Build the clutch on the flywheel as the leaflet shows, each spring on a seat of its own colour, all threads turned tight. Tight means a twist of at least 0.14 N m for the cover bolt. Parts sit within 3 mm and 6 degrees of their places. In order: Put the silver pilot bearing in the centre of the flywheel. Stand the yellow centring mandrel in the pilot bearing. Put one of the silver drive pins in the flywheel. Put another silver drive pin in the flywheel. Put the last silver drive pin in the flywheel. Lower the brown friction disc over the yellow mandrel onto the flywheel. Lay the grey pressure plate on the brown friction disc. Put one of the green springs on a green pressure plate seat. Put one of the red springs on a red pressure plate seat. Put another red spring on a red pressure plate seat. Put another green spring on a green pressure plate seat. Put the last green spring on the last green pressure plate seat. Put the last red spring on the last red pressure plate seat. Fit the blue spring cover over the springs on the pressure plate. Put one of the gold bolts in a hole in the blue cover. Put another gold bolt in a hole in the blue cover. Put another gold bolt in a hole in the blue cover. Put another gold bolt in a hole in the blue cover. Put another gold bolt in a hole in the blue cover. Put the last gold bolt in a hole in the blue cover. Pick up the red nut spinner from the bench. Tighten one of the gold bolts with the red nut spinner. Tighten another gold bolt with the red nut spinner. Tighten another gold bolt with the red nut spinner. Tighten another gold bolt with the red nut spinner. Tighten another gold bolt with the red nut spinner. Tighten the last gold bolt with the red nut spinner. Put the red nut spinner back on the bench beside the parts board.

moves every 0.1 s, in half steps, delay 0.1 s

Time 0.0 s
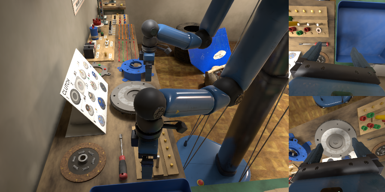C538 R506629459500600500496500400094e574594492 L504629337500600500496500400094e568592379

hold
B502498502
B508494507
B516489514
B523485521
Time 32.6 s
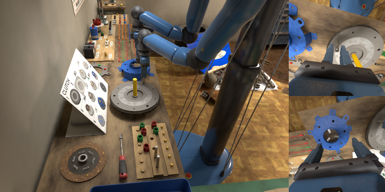C538 R490636541500600500511500401094e563600520 L500650492499600499513500401024e557593436

L504470458
L507488425
L511502396
L514510376
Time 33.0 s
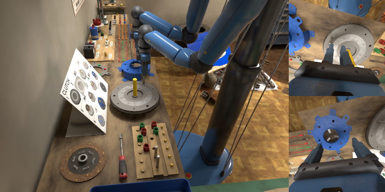C538 R489636541500600500511500401094e563600520 L501643483499600500513500401024e561595430

L514514369
L515514371
L515514373
L515514371
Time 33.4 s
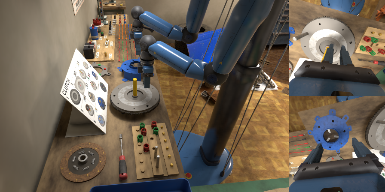C538 R490636541500600500511500401094e563600520 L504646455499600500513500401024e573599416

L513514372
L513514372
L512514370
L512514370
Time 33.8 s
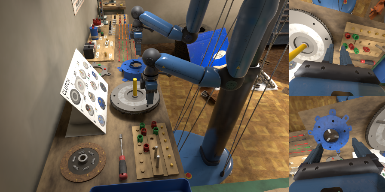C538 R490636541500600500511500401094e563600520 L507648427499600500513500401024e585600410

L513514372
L513514372
L512514370
L511514373
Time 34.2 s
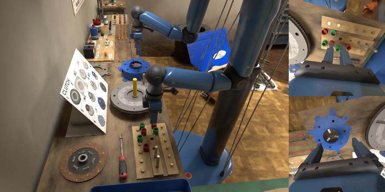C538 R490636541500600500511500401094e563600520 L511651399499600500513500401024e589600412

L511512390499500498500
L508512412
L503514450
L500514483
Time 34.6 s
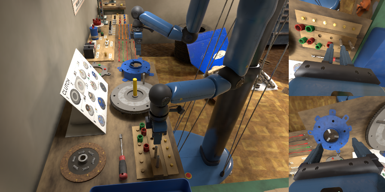C538 R490636541500600500511500401094e563600520 L513654375500600501513501401024e584600412

L499508496
hold
hold
hold
